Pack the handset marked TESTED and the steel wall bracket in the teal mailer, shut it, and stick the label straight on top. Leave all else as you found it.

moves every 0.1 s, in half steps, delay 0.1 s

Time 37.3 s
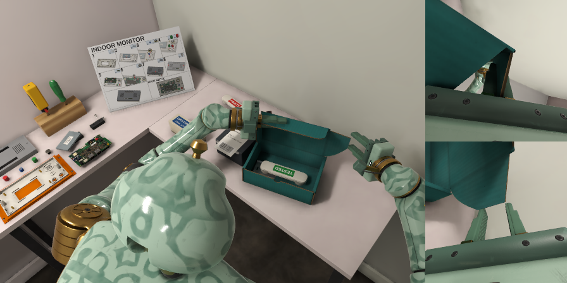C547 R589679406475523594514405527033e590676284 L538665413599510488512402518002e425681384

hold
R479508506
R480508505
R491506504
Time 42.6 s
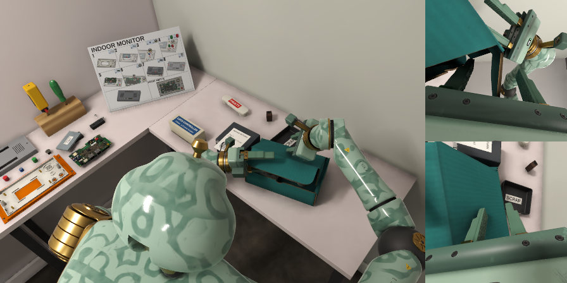C547 R545685411470577556543459580034e580658313 L527681390599493485489403477084e413701364

L482498455528514506500
L481502453532516506500
L483502453533516508500
L484502454535518507500
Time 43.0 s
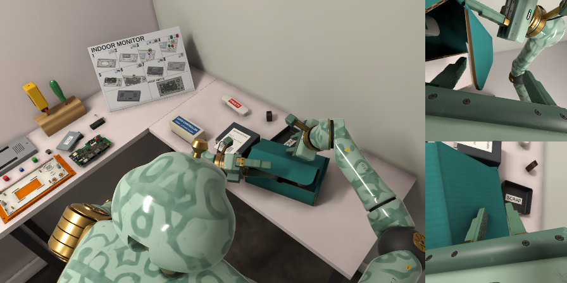C547 R545685411470577556543459580034e580658312 L524680380597501475490409460100e407698366

L485502456535518507500
L487502460533518508500
L488502461533518508500e495478522
L489504465533518508500
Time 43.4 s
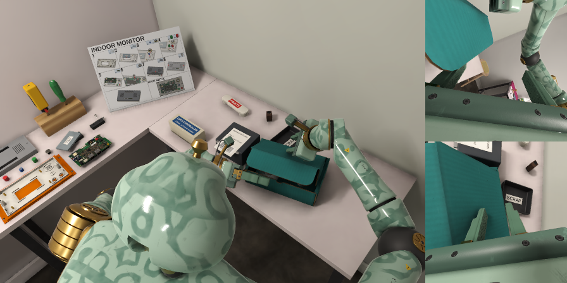C547 R545685411470577556543459580034e580658312 L521681372592514465489421439100e404693371

L491504469533518508500
L495502476533520508500
L497504479533520508500
L499506485533518508500
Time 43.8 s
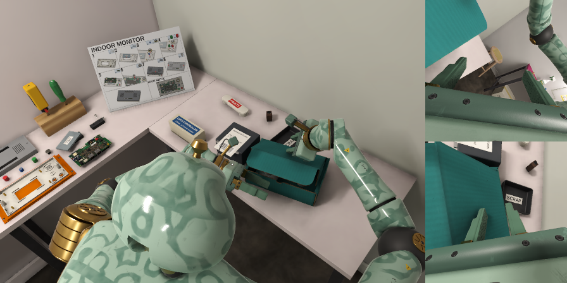C547 R545685411470577556543459580034e580658312 L519682366586529458483438424100e404688377

L501504488533518508500
L503502492533520508500
L504504494533520508500
L504504496532518506500
